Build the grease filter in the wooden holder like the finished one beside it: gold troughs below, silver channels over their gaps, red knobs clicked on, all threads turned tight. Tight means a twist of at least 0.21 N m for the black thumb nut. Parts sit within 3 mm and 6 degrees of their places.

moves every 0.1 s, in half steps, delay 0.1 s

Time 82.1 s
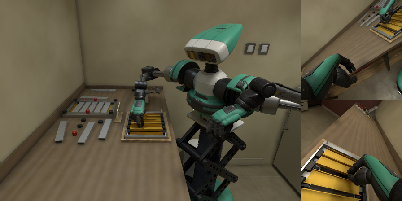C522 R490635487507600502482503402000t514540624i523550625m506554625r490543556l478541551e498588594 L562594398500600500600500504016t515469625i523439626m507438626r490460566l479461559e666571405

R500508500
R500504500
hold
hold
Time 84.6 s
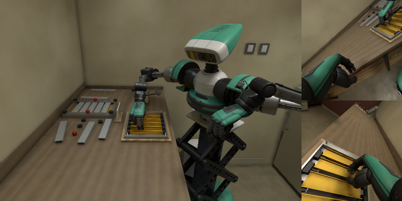C522 R490636485507600502483503402011t515533625i524559626m507559625r490540566l478539559e497590592 L562594398500600500600500504016t515469625i523439626m507438626r490460566l479461559e666571405

hold
Rt499501500
R500500500
R500496500t499502500
R500484500500502500500
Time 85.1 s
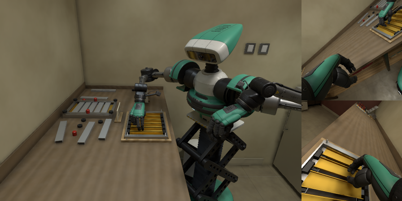C522 R490636485507600502483503402011t515533625i524559626m507559625r490540566l479539560e497590592 L562594398500600500600500504016t515469625i523439626m507438626r490460566l479461559e666571405

R498466499
R487452502500510500500
R470444502502524501500t500499500e494480500
R442446503501546503500
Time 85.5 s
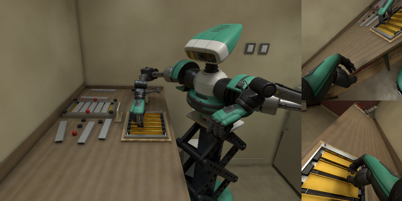C522 R488629485507600502477503403009t514535625i524559626m507559625r490540566l479539560e496587592 L562594398500600500600500504016t515469625i523439626m507438626r490460566l479461559e666571405

R414456504501566504500
R394470506499582504500
R383482508501590504500
R379494507502594505500
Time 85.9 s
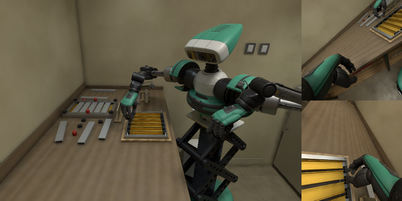C522 R470621486505600499434502425010t514534625i524559626m507559625r490540566l479539560e493587588 L562594398500600500600500504016t515469625i523439626m507438626r490460566l479461559e666571405

R378506504502596505500
R389516504502588505500e467516431
R408524504503572503500
R435524503503552503500
